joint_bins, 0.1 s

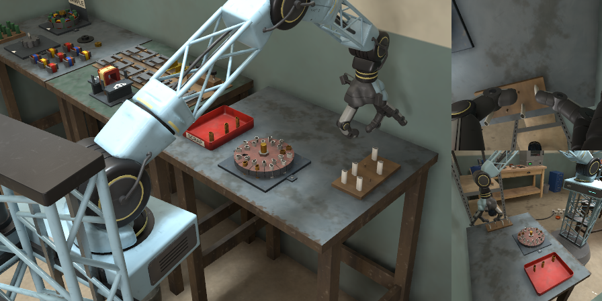R joints 15 57 8 71 -8 53 21, 879 -159 917, 0 0 -100, 89 -46 0, 28, tips 0 -27 157, 30 124 157, 0 24 160, -30 124 157. Torso joints 560. Camera -485 -715 1814, 66 52 -54, 58 -81 -7

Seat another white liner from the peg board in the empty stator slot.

131 132 130 121 127 131 130 47 128 128 128 128 128 128 128 128 128 128 128 128 128
